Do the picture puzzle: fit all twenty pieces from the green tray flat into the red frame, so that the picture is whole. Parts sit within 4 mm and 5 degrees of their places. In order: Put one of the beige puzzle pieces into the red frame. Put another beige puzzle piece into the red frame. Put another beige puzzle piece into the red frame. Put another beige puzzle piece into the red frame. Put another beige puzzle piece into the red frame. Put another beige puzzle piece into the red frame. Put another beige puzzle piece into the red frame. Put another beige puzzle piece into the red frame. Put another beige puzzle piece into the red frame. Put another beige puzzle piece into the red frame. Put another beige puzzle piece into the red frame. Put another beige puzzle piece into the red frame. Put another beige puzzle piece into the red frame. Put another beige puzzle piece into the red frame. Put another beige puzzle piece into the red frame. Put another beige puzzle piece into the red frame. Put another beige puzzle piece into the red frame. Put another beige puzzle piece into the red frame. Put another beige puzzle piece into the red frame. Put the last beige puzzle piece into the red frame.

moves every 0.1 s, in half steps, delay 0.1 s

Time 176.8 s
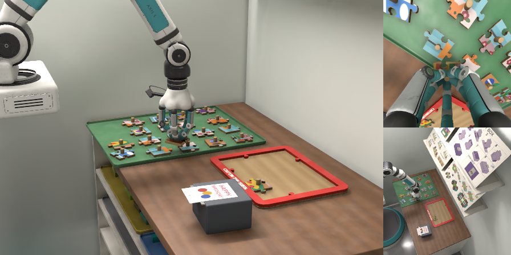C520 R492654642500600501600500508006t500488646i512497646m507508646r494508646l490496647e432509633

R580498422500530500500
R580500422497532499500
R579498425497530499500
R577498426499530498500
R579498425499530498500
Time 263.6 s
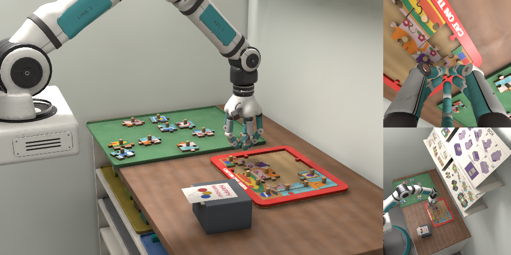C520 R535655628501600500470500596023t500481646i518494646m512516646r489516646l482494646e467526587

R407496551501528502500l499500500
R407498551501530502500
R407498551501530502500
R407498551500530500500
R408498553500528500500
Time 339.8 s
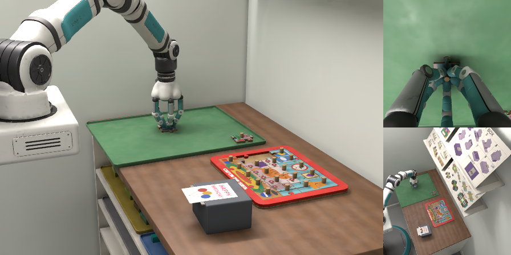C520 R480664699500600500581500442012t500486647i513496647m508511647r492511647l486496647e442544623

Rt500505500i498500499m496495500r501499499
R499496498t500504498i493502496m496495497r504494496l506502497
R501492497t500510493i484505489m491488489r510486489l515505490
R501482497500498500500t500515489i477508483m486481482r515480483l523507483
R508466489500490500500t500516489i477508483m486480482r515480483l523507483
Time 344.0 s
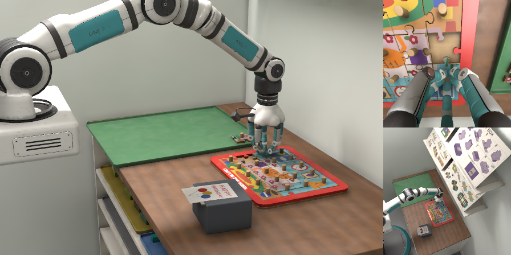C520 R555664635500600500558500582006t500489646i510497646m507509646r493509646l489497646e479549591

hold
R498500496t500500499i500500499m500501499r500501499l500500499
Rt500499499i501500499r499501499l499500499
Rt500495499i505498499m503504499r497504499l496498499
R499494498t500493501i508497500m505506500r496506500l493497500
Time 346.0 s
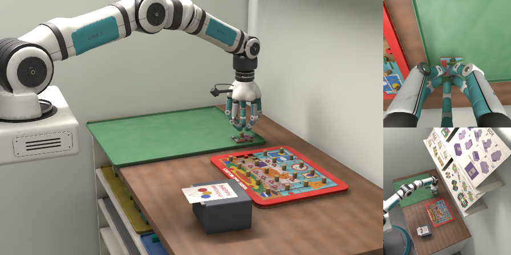C520 R541657672500600499562501579024t500480647i519494647m512516647r488516647l481494646e470557607

R497504504
hold
hold
R498522496t500504500i496501500m498497500r503497500l503501500
R498542496t500505500i495501500m497496500r503496500l504502500
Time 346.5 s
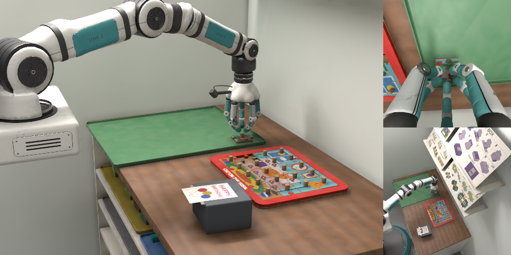C520 R541658673500600500562500579024t500480647i519494647m512516647r488516647l481494647e470560608

R499532498t500505500i495502500m497496500r503496500l505502500
Rt500506500i494502500m497495500r503495500l505502500
Rt500505500i495502500m497496500r503496500l505501500
R496496497t500506500i494502500m497495500r504495500l505502500
Rt500501499i498500499m496495499r501499499l505502499
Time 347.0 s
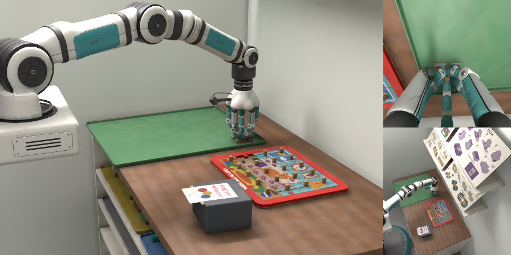C520 R541664673500600499562500579010t500488647i512496648m508511647r492511648l487496647e471564609

Rt500504498i494502497m496495497r504495497l505502497
R498492496t500511493i485505490m491488490r510487490l514504491
R500482496500504500500t500517490i477508484m487482484r514481484l521507485
R500464487502516499500t500518488i475508482m485480482r516479482l524507483
R499454471500530500500l523507483
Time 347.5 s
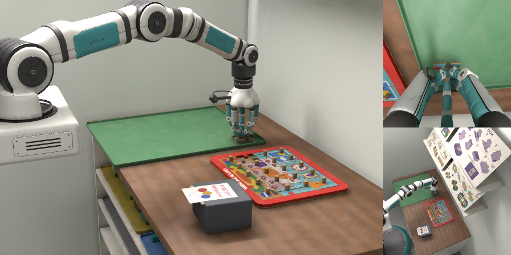C520 R541662673500600499564500577006t500489647i510497647m507509647r493509647l489497646e470563609

R498456452500548500500t500517489
R500470433500564500500
R502484423500570500500
R501494421501570502500
R499498422500570500500
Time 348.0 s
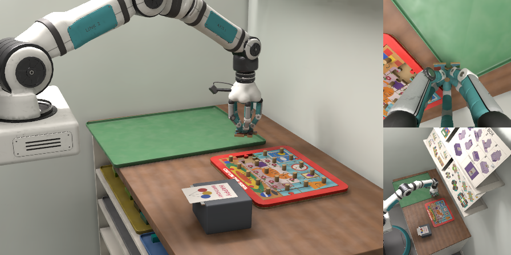C520 R541654658500600500593500536006t500490646i510497647m507509646r493509647l489497646e470546602

R499496422500572500500
R499496422500572500500
R501500421500570500500
R500510424500564500500
R501518430498556501500
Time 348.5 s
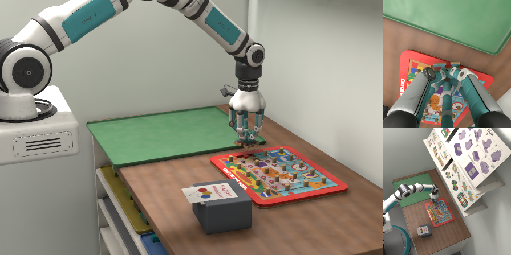C520 R542655637500600500596500471006t500490646i510497647m507509647r493509647l489497646e470535592

R500524455498542501500
R499524480500528500500
R498514492500514500500
hold
R499498498
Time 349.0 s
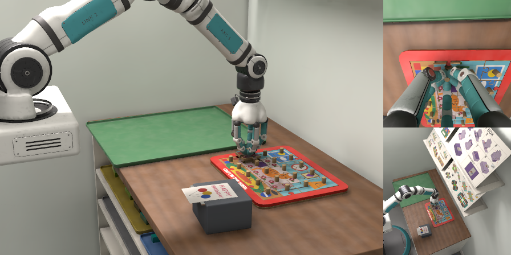C520 R542660629500600500584500445006t500490646i510497647m507509647r493509647l489497646e472534589

hold
hold
R499500498500504500500
R499506498500506500500
R499510498
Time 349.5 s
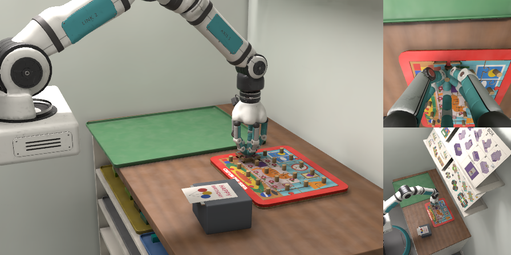C520 R542660630500600500583500444006t500490646i510497647m507509646r493509647l489497646e472535589

R499510498502502499500
R499510498
R499508498500500500500
R499504498
hold
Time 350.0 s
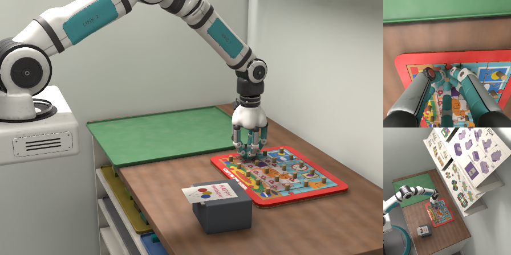C520 R542663630500600500582500443006t500490646i510497647m507509646r493509647l489497646e473536589

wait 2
R499498498t500509495i487504492m492490492r508489492l512504492
Rt500499500i500501500m500499500r500499500l501500500
R499500498i501500500m500501500r500501500l499500500
hold
Rt500500499i500500499m500500499r500500499l500500499
Rt500499499i501500499m501501499r500501499l500500499
R499498498t500495499i505498499m503504499r497504499l496498499
R499494498t500492500i509497500m505506500r495507500l492497500
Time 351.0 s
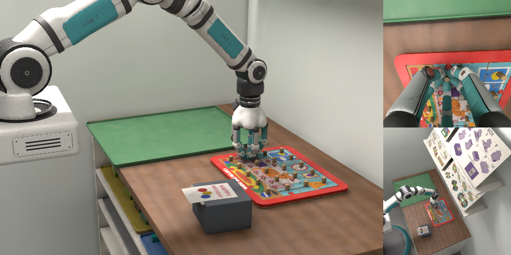C520 R542664630500600500582500443011t500487646i512496647m508511647r492511647l487496647e473537589

R499486498m504505500r496506500l493498500
R499478498t500497501i504498501m502503501r498503501l496499501
R488470499l499500500
R470460504500502500500i499500500
R445462512500504500500r501499500l501500500
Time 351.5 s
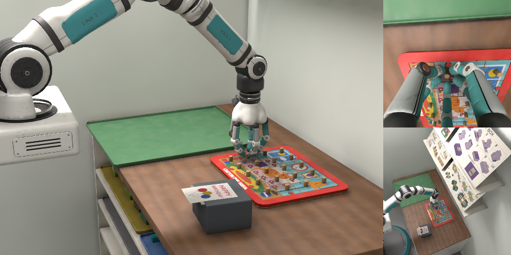C520 R541660630500600500582500443025t500480647i520493647m512516647r488517647l480494646e472534589

R419476521500506500500
R403488524500506500500
R398494524500506500500
R398498524500506500500
R398498524501508502500
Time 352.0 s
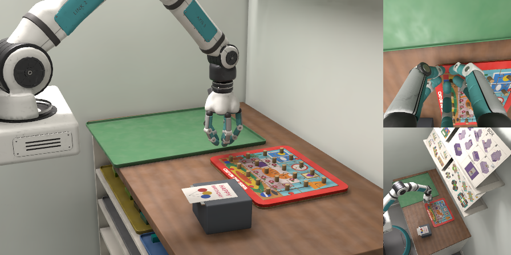C520 R520654635501600500579499439024t500480647i519494647m512516647r488516647l481494646e460522591

R398498524501508502500
R401498525501506502500
R398498524500506500500
R398498524500506500500
R398498524501506502500
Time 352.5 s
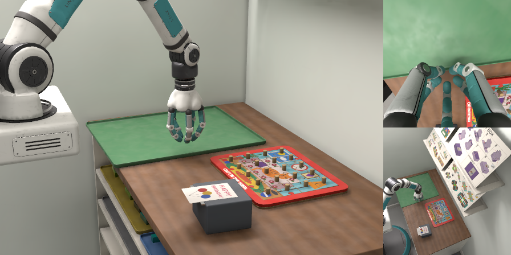C520 R493655643501600500575499434024t500480647i519494647m512516647r488516647l481494646e448514594

R400498523501508502500
R398498524501508502500
R399498526501506502500
R399498526500506500500
R398498524500506500500
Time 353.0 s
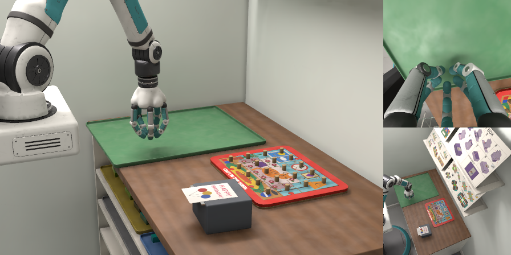C520 R466655650500600500571500429024t500480647i519494647m512516647r488516647l481494646e435510598

R398498524501506502500
R400498523501508502500
R400498523501508502500
R398498524501506502500
R404502523501506502500
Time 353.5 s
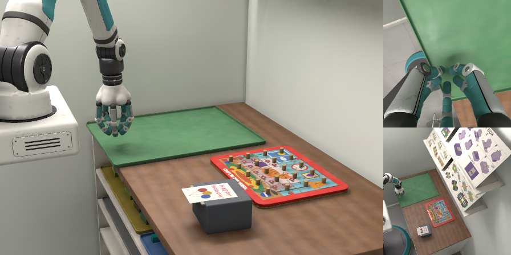C520 R439655657500600500566499425024t500480647i519494647m512516647r488516647l481494646e422508601

R418510519501506502500
R438516515
R463518507500502500500
R483514502500502500500
R496508500
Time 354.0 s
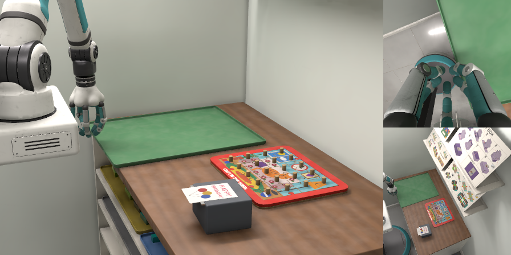C520 R420658662501600500563499422024t500480647i519494647m512516647r488516647l481494646e413510606

hold
R499498498
hold
R499504498t500504500i496501500m497497500r503496500l503501500
R501516497t500506500i495502500m496495500r503495500l504502500
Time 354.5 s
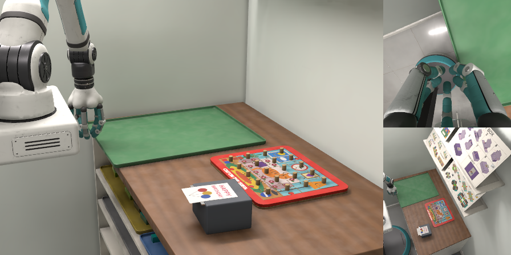C520 R419659662500600500562500422024t500480647i519494647m512516647r489516647l481494646e412511607

R502524499i495502500r504495500l504502500
R502526499t500506499i494502499m496495499r504495499l505502500
R502524499t500506499i494502499m496495499r504495499l505501500
R504516500t500505500i495502500m497495500r504495500l505501500
R509508500t500504500i495501500m497495500r503495500l505502500
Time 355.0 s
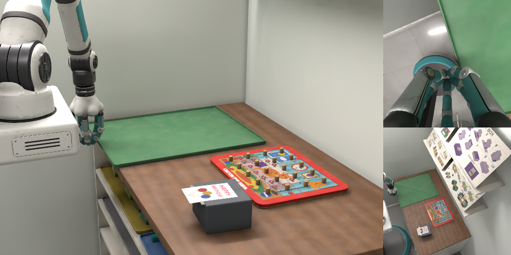C520 R419665662500600500562500422007t500489647i512496647m507510647r493509647l487496647e413514611

R514502502t500505500i494502500m496494501r505494502l506502500
R517500503t500506499i492502501m495493500r504494500l508503500
R518498504t500503498i491503500m494493499r505493498l509503500
R521498507t500507496i490503494m492489495r508489494l510503494
R528500511t500508496l510504493
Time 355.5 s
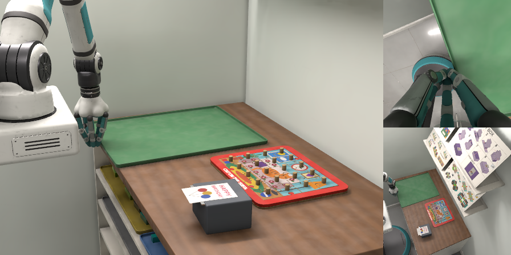C520 R423666663500600500562500422004t500489649i510497652m507509652r495506651l489496651e415516612

R538500513i490503493
R547498514i491504495r505493496l509505494
R555498520t500507496i492504495m496491496
R555500520r505494496l509505494
R552500519
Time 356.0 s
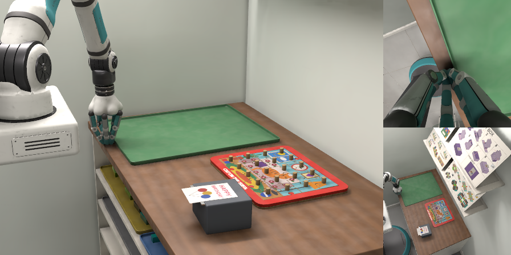C520 R435666668500600500562500422001t500491648i510497650m506508652r496504650l489495650e421518613

R551500517r505494496l508505494
R546500515i492504495m495490494
R539500512t500506496r504495496
R529500508i493504496r503495497l508505495
R519500506m495490495
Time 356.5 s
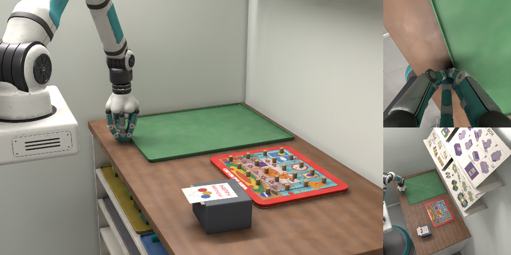C520 R447666672500600500562500422000t500490648i510497649m507508651r497502649l488495649e427521614

Rt500506497m495490495l507505495
R496496496m496490495
R485486492i494504496
R477470489
R478468491r503496497l507504495
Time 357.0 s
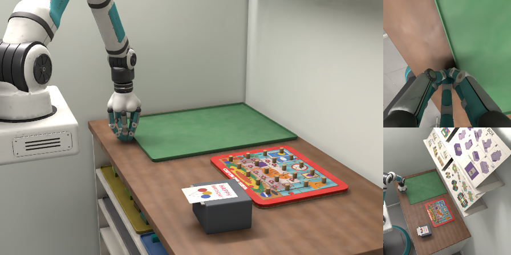C520 R447665672500600500562500422000t500490647i511497649m507508652r497502649l487495648e428521614

R488482495
Rt500505497i494504496m494490495l506504496
Rl506504496
hold
R497488495t500503497i496504496m495492495r502498498l504503496
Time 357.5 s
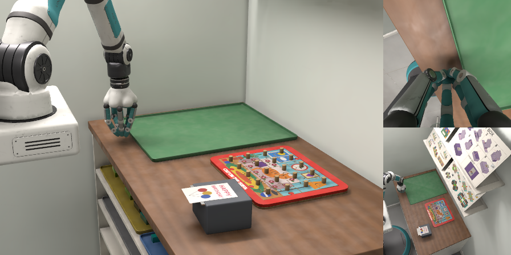C520 R445661672500600500562500422000t500490647i511497649m507508652r498502649l487496648e426518612

R494472492t500494499i505501498m500499497r496506501l496501498
R489450487t500485499i514498498m507508496r489515499l487498499
R484428481t500484500i517497499m509511496r487518500l485497500
R482414478t500489500m509511497r488518501l489497500
R481410476t500496500i507498500m505507499r494510499l496498500
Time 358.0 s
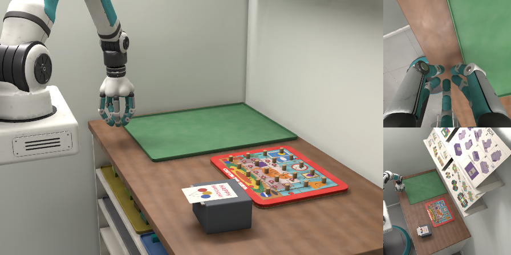C520 R442649669500600500562500422026t500475646i524495647m513515647r489514648l475494646e423512605

R482416478i501499500
R486426480t500501500m500501500r500501498l502499500
R490444485i498499500m499501500
R493460490i498499500l502500500
R495478494
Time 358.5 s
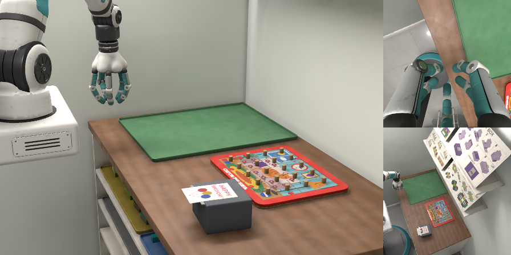C520 R439631664500600500562500422035t500474646i526493647m516520647r485520646l474492646e418501591

R498490496t500501500i498500500m499500500
Rl501500500
hold
hold
Ri499500500l501500500
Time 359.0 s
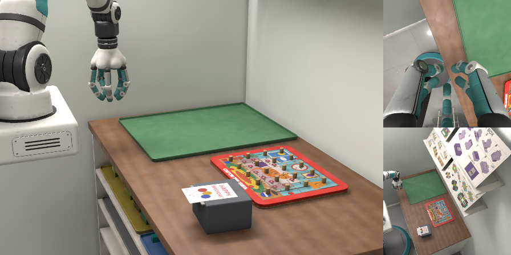C520 R438629664500600500562500422034t500475646i524493647m515520647r485520646l476492646e417500589

hold
hold
hold
hold
hold
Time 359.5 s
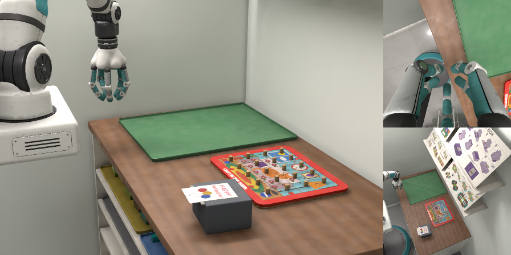C520 R438629664500600500562500422034t500475646i524493647m515520647r485520646l476493646e417500589

done
